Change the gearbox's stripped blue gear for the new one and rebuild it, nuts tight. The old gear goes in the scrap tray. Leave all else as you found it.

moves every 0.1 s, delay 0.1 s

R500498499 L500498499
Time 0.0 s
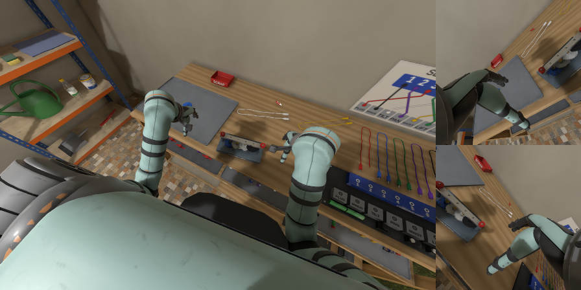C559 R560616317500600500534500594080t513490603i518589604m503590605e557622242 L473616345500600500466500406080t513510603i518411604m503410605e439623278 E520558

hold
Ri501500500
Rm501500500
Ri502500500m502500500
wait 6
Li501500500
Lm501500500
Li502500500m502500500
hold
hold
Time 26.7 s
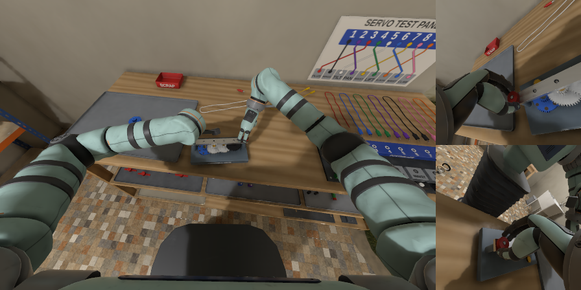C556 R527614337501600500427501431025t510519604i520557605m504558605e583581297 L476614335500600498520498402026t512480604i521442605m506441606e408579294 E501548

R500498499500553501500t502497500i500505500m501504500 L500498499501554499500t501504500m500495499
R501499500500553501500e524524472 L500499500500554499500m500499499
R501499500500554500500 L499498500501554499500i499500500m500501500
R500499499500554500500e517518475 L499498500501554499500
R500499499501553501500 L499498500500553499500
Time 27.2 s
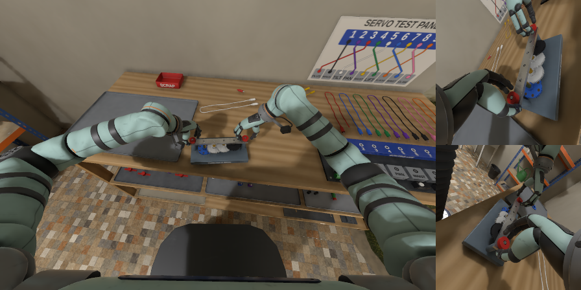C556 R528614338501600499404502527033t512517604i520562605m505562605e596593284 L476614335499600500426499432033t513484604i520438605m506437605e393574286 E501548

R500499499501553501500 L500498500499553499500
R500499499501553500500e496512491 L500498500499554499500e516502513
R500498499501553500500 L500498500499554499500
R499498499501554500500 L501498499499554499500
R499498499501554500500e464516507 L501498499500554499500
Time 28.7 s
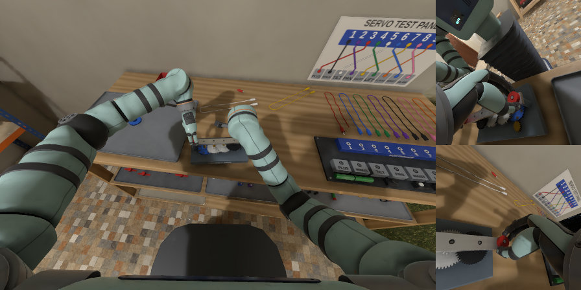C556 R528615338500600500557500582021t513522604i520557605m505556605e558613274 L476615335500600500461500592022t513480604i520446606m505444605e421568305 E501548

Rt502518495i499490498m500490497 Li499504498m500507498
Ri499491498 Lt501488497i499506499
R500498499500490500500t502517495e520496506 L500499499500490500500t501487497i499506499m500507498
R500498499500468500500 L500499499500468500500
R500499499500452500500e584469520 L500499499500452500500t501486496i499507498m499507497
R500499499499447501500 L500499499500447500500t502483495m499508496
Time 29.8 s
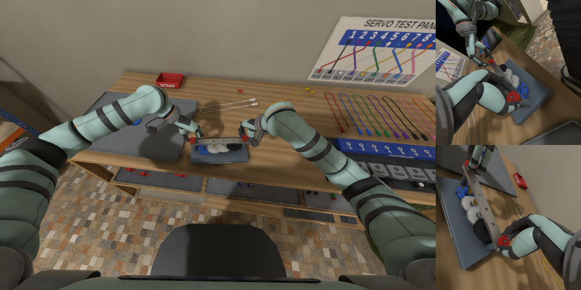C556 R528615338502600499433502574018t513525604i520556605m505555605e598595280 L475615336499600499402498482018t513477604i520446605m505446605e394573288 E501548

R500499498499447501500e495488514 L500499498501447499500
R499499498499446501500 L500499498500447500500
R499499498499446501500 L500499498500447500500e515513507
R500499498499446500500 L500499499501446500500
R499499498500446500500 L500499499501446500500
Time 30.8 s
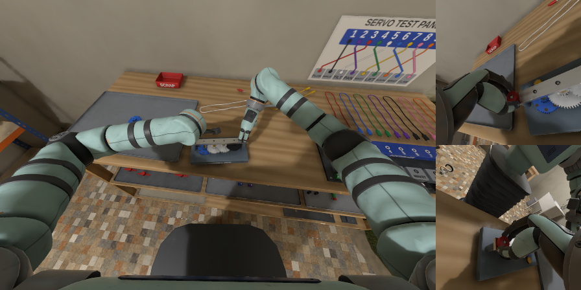C556 R527614338500600500452500412019t513523604i520555605m505554605e578575301 L476614335501600500549499413019t513477604i520446605m505446605e414574299 E501548

R501497498t500499500i500502500m500502500 Lt500501500i500498500m500498500
R501497498500510500500t500499500i500503500m500503500 L500497499500510500500t500502500i500498500m500498500
R500498498500531500500t500498500i500503500m500503500e515518487 L500498498500532500500t500502500i500498500m500498500
R500499498500547500500t500495500i500505500m500507500 L500499498500547500500t500505500i500495500m500495500
R500499499500553500500t501495500m500505500 L500499499500553500500t500504500m500495499
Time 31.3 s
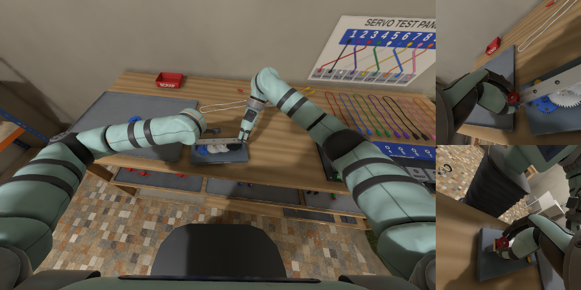C556 R527614338501600500429500430025t512520604i520558605m505558605e585581296 L476614335500600499522499402025t513480604i520442605m505442606e406579293 E501548

R500499499500554500500t501497500 L500498499500554499500
R501499499500553501500 L500498499501554499500m500498500
R501499499501553501500e521519474 L499498500501554499500i500499500
R500499499501553501500 L499499500500554499500
R500498499501554501500 L499498500500553499500
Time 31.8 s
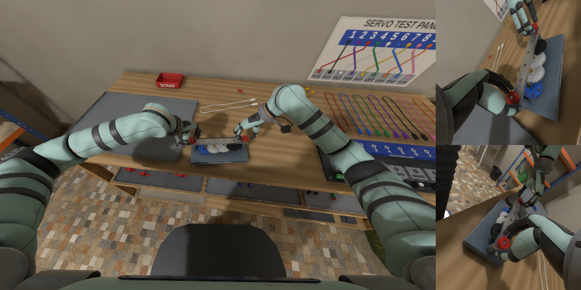C556 R528614338501600499403501524033t513516604i520562605m505562605e599591283 L476614335498600499428498431032t513483604i520438605m505437605e393574286 E501548

R500498499500554500500e502511489 L500498500499553498500
R500499499500553500500 L500498500499553499500
R499499499501553500500e483512502 L501498500499553499500
R499498500501554500500 L501497499499554499500
R500498500501554500500 L501497499499554500500
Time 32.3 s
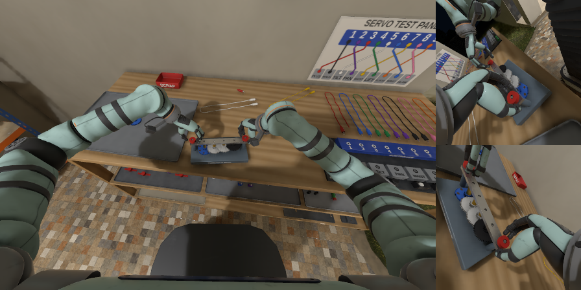C556 R528614338500600498470502595033t513516604i520562605m505562605e594597282 L475614336499600500403499525033t513483604i520438605m505437605e404572295 E501548

R500498499501548499500t500506500i500495500m500495500 L501498499500548500500t500496500i500504500m500505500
R499498499501536499500e457519501 L501498499500537500500
R499498498501528499500m500495500 L501497499500528501500t500496500i500504500m500505500
R499497498501525499500t500504500i500495500m500495500e447525486 L501497498500525501500t500497500i500504500m500505500
R499497499501522499500t500504500i500495500m500495500e430528474 L500498498500523500500t500497500i500504500m500505500
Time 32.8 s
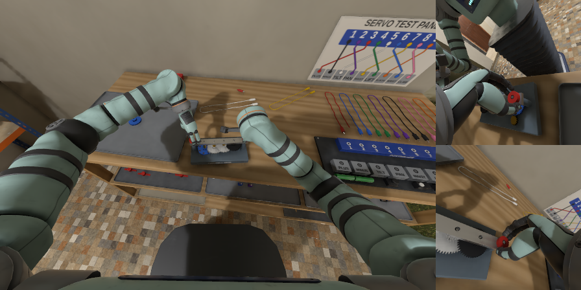C556 R528614338498600500542501591023t513521604i520557605m505557605e569608279 L476614335500600500446500584025t513479604i520442605m505442605e419568303 E501548

R499501498500514498500t500499500i500495500m500495500e449517479 L500500499500513500500t500502500i500504500m500505500
Rt501502500i500499500m500499500 L500501499500504501500i500504500m500501500
R500501498t501508498i499495499m500495498 Li500505500
Rt502516495i498492497m499492496 Lt500494499i499502499m500503498
Rt502519494i498490497m499490496 Lt501487497i499505498m500507497
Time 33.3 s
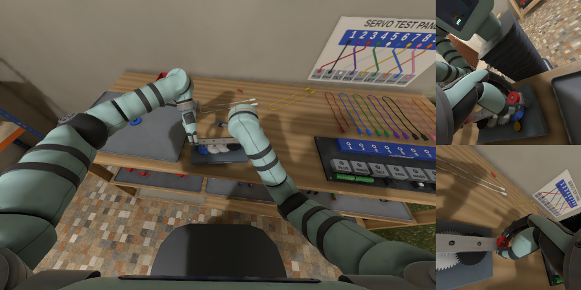C556 R528614338499600500557500582020t513522604i521555606m506555606e556613274 L476615335500600500461500592022t513481604i521446606m505445606e422568305 E501548

Lt502480495i498508497m500510496
Ri498488496m500490496 Lt501485496i499507498m500508497
Lt501489498i499506499m500507498
R500499499500495500500t501518494 L500498499500495500500
R500499499500475500500e546491512 L500499499500475500500i499506498
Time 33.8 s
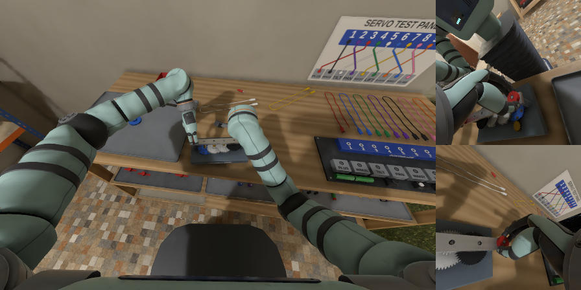C556 R528615338500600500556500583018t513523604i520555605m505554605e558613274 L476615335500600500460500592019t513478604i520446605m505446605e421568304 E501548

R500499499500456500500 L500499498501456500500t501488497
R500499499499448500500 L500499499501448500500t502486496i498507498m499508497
R500500498499446501500 L500499499500446499500t502484495i498507498m499509496
R500499498499446501500e545480496 L499499499500446499500t503483495
R500499498499446501500 L499499499500446499500e469505477
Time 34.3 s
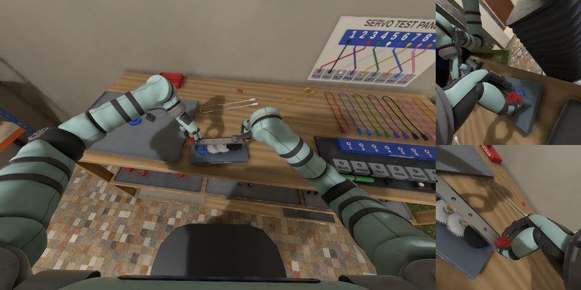C556 R528615338501600500474501597018t513524604i520555605m505554605e592600279 L476615335499600500404499529018t512478604i520447605m505447605e401572293 E501548

R500500498500446501500 L499499499500446499500i499508497
R500499498500446501500e508488506 L500499499501447499500
R500499499499447501500 L500499498501447499500e491501491
R500500499499447501500 L500499498500446499500
R500499498500446500500 L500499498500446499500
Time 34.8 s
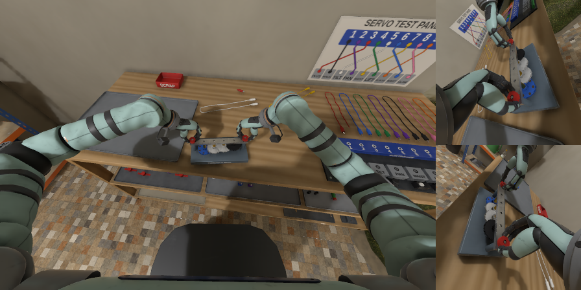C556 R528615338501600499404501529018t512524604i520555605m505554605e596592284 L476615336499600499425499434018t513477604i520446605m505447605e393573287 E501548

R500499498500446500500 L500499498501446500500
R500499498499446500500e471480528 L501499498501446500500
R500499498500447500500 L501499498501446500500
R500499498500447500500 L501499498500447501500t501484495
R500499499500452499500t502513497i499493499m500493498 L501498498501452501500t500488497i499506499m500506498
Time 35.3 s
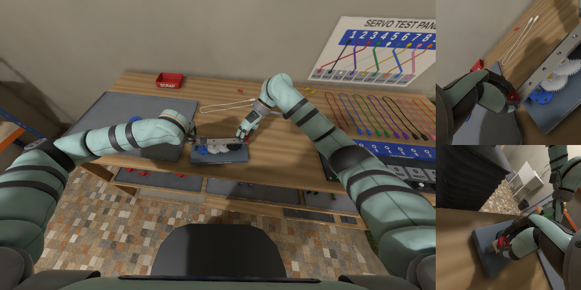C556 R528615338500600500426500432018t511523604i520553605m505554605e582580299 L476615335501600499518499402018t513477604i520446605m505447605e409577296 E501548

R500498499500472499500t501504499i500499499m500498499 L501497498501472501500t500497499i500502499m500502499
R500497499t499500500i500501500m500501500 L501496498500491501500t500501500i500499500m500499500
Rt499499500i500501500m500502500 L501497498500498501500t501501500i500498500m500499500
R501498498500505500500t499498500i500502500m500502500 L501497499500505501500t501502500i500498500m500499500
R501498498500525500500t499498500i500502500m500503500 L501498498500525500500t501502500i500498500m500498500
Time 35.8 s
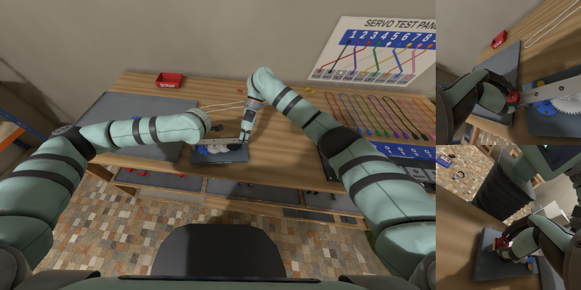C556 R528614338500600500453500412022t512521604i520556605m505555605e578576301 L476614335500600500550500413022t513479604i521444605m505444605e414574299 E501548

R500498498500544500500t500495500i500505500m500506500e524525481 L500499498500544500500t500505500i500495500m500494500
R500498498501552500500t501495500i500505500 L500498498500552500500t500504500m500493499
R501499499500554500500t501497500 L500498499500553499500i499496500
R501499500500554501500t501499500i500502500 L500498499500554499500m501498500
R500499500501554501500e521520473 L500498499501554499500
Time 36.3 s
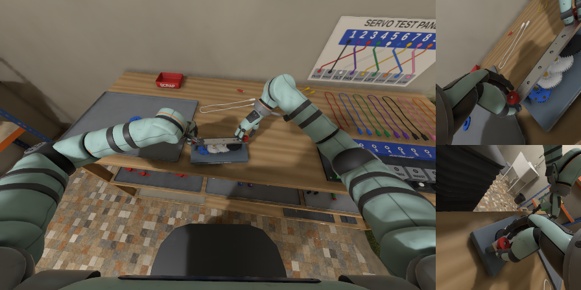C556 R528614338501600499403501477032t512516604i520561605m505562605e593588289 L476614335499600498467498405032t513483604i520439605m505437605e397577288 E501548

R500498500501554501500i500501500 L499498500500553498500
R500498499500554501500e511514481 L499499500499553498500
R500498499500553501500 L500498500500553499500
R500498499501553500500e496512493 L500498501500553499500
R500498499501554500500 L500498500499554499500
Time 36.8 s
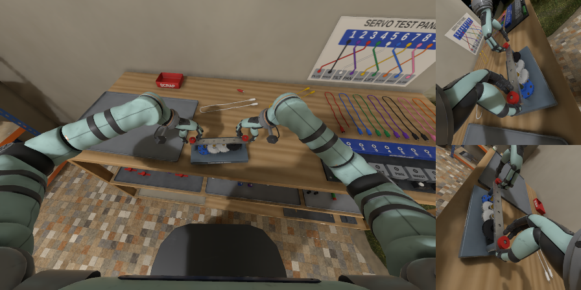C556 R528614338501600498430502571033t512516604i520562605m505562605e598596280 L475614335498600500402498478033t513483604i520438605m506438605e396572290 E501548

R500498499501554500500e476513504 L501498499499554499500
R499498499501554500500 L501497499499554499500
R499498499501552500500t500503500i500497500m500497500 L501497498499551500500t500497500i500502500m500503500
R500497499502543499500t500505500i500495500m500495500 L501498499500543500500t500495500i500504500m500505500
R500497499501534499500 L501498499500535501500m500505500
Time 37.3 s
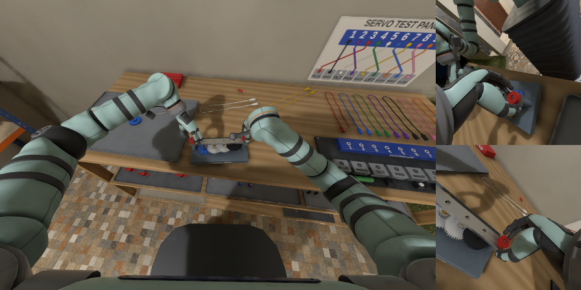C556 R528614338499600499521501598031t512517604i520561605m505561605e579604281 L476614335500600500428500570031t513482604i520439605m506439605e414570301 E501548

R498497500501531499500t500504500i500495500m500495500e432526482 L501498498500531501500t500496500i500504500m500505500
R499499499501523499500t500504500i500495500m500495500e435522477 L500498498500522501500t500497500i500504500m500505500
R499501497500511499500t501499500i500495500m500495500 L500499499500510501500t500502500i500504500m500505500
R500501498t501499500i500497500m500497500 L501500499i500504500m500501500
Rt501506499i499496499m500496498 Li500502500
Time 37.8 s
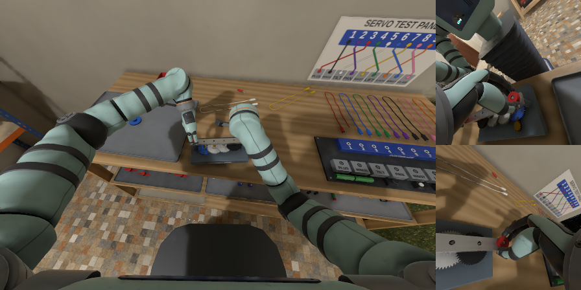C556 R528614338499600500557501582022t512521604i521555606m505555606e556613274 L476614335500600500461500592022t513480604i520445605m506445606e422567305 E501548

R500500498t501515497i498493498m500493497 L500500499t500492498i500502499m500504498
Rt502520494i498491497m500491496 Lt501485497i499505498m499507497
hold
Rt502518494i499489496m500490496 Li499505499
Lm500506498
R500498500500486500500 L500498499500486500500
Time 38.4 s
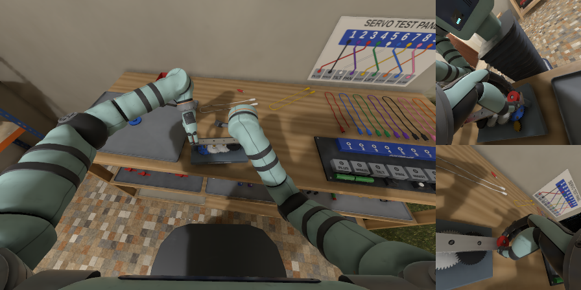C556 R528615338499600500557501582018t512523604i520555605m506554605e556613274 L476615335499600500461500592019t513478604i520445605m505446605e422567305 E501548

R499498500500464500500i498489497 L500498498500464500500t500489497i499506498
R499499498500450500500e583471518 L500499498501451500500t501488497m500507498
R500499498499446500500 L500499499501447500500t502486496i499507498m500507497
R500498498499446501500 L499499499500446499500t502483495m500508497
R500498498500446501500 L499499499500446499500t502482495i499507498e466508475
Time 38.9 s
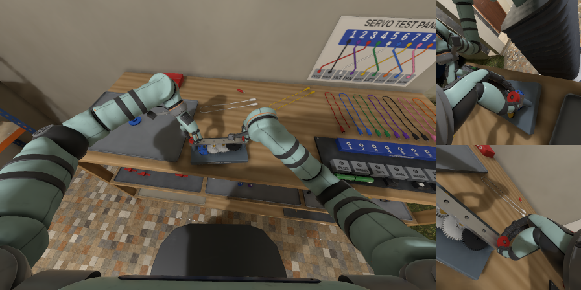C556 R528615338501600499484501599018t513523604i521554605m506554605e591601280 L476615336498600500408498539018t512478604i520446605m505447605e403572294 E501548

R500499498500446501500e523487497 L499498498501446499500
R500499498499446501500 L499499498501446499500
R500499498499446501500e503488510 L500499498500447499500e486499489
R500499498500447501500 L500499498500447499500
R500498498500447501500 L501499498501447499500
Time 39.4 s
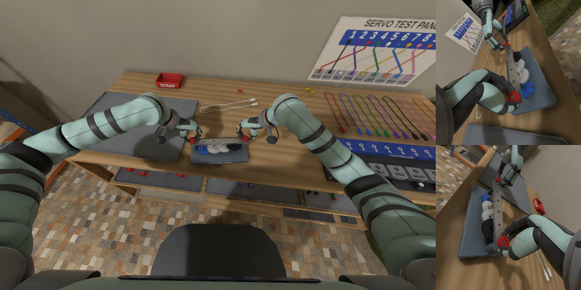C556 R528614338501600499407501538018t512524604i521554605m505554605e597593283 L476614335499600499419498442018t512476604i520446605m505446605e393572287 E501548

R500498498499446501500 L501499498501446500500
R500499498499446500500 L501499498501446500500t504484495i498508498m499510496
R500499498500446500500t504518495e469478528 L501499498501446500500
R500498498500447500500 L501498498500446501500
R500498498500447500500t504518495i498491497 L501498498500447501500m500508496
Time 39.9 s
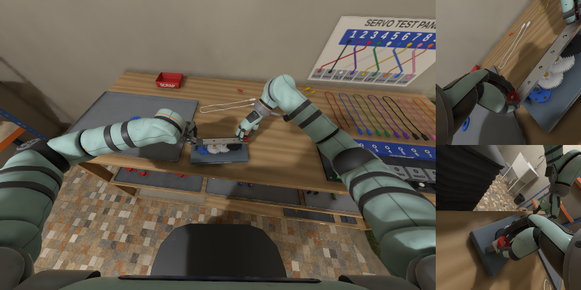C556 R527615338500600500420500440018t512522604i520553605m505553605e584581297 L476614335501600499508499400018t513477604i520445605m505446605e407576295 E501548

R501498499500461499500t501509498i499496499m500496499 L501497499501461501500t501492498i499504499m500504499
R501497499501483499500t499501499i500501500m500501500 L501496499501483501500t499500500i501500500m500499500
Rt498499500i500501500m500502500 Lt499501500i500499500
R501497498t499499500i500501500m500502500 Lt499501500i500498500m500498500
R501497498500515500500t499498500i500502500m500502500 L501498498500514501500t500501500i500498500m500498500
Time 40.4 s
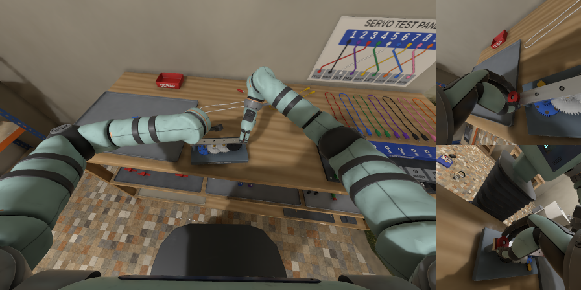C556 R528614338500600500455500411022t512521604i520555606m505555605e578575302 L476614335501600500551499414022t513479604i520444605m505445605e414573300 E501548

R500498499500537500500t500497500i500503500m500503500 L501498498500536500500t500503500i500497500m500497500
R500499499500549500500t500494500i500506500m500506500e526527478 L500498498500549500500t500505500i500495500m500493500
R500498499500553500500t501496500 L500498499501553500500t500504500m501494500
R500498499500554500500t501498500 L500499499501554499500m501496500
R501499499500554501500e524523472 L500499499500554499500
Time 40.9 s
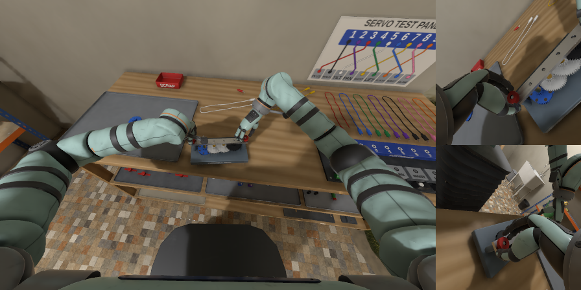C556 R527614338502600499405501468032t512516604i520561606m505561605e592587291 L476614335499600499477499403032t512483604i520439605m505438605e398577289 E501548

R501499499501554501500 L499498500500554499500
R500499500501554501500 L500498500500554499500
R500499499501553501500e508513483 L500497500500553499500e502496503
R500499499501553501500 L500498500499553499500
R499498499501554501500e491511496 L500498499499553499500
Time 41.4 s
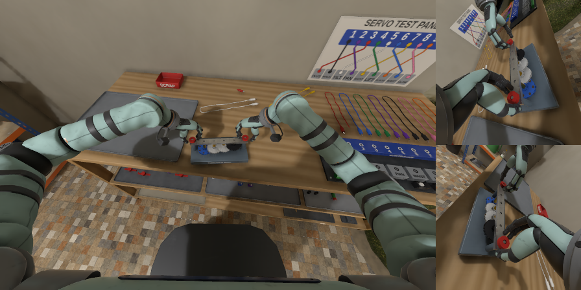C556 R528614338501600499423501564033t513516604i520562606m505562605e599595280 L475614335498600500405498469033t512483604i520438605m506437605e395573289 E501548

R500498499500554500500 L501498499499553499500
R500498499500554500500e470513507 L501498499499553499500
R500498499501553500500t500501500i500498500m500499500 L501498499499554500500t500499500m500501500
R499497499502548499500t500506500i500494500m500494500 L501498499499548500500t500494500i500505500m500505500
R499497499501539498500 L501497499499539500500
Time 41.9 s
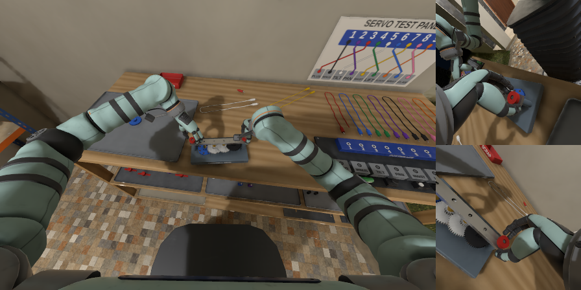C556 R528614338498600499513502599032t513516604i520561606m505562605e582603282 L476614336500600500423500564032t512483604i520438605m506438605e412570300 E501548

R499497500501533499500i500494500m500494500e438526487 L500497498500533501500i500505500m500505500
R499498499501528499500t500504500i500494500m500494500e427528476 L500498498500527501500t500496500i500505500m500505500
R499500497500516499500t501500500i500494500m500494500e451516481 L500499498500515501500t500501500i500505500m500505500
R499501497t501500500i499498500m500497500 L501500499500505501500i500505500m500505500
R500501498t501506499i499495498m500496498 Lt500495499i500502499m500502499
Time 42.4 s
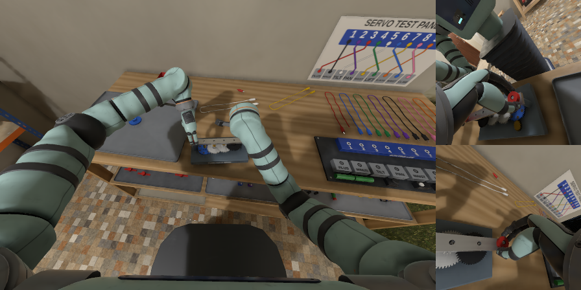C556 R528614338498600499557502582021t512521605i521555606m506555606e556613274 L476614335500600500460500592021t513479605i520445606m506445606e422567304 E501548

Rt501513497i498492497m499493497 Lt501486496i499505498m500505497
Rt502520494i498488496m499490495 Lt502479494i498507497m499507496
Li498508498
Ri498488496m500490496 Lt501487496i499506498m500505498
hold
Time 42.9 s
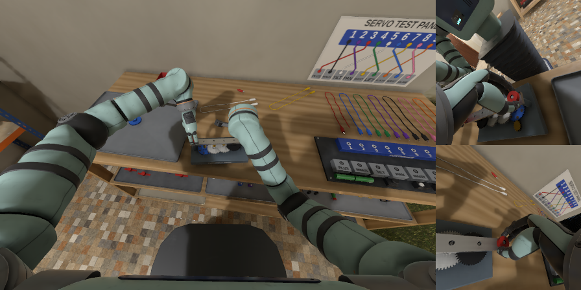C556 R528614338499600500557501582018t512523604i521554606m505554605e556613274 L476614335500600500461500592019t514477604i520445605m505445605e422567304 E501548

R500499499500493500500 L500498498500493500500
R500499499500473500500e551489514 L500498498500473500500
R500499498500455500500 L501499498500455500500
R500499498500448500500 L501498498500448500500t502485496m499506498
R500499498499446501500 L500498498500447500500t502483495i499507498m499507497
